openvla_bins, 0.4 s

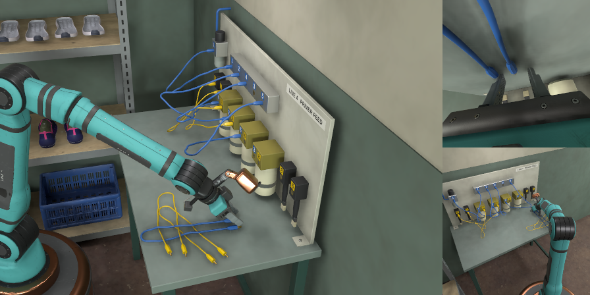R 46 213 1472, 61 58 54, -23 -53 82, 44. Camera 983, 2 -85 -53

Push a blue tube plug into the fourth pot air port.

113 129 124 128 128 128 55
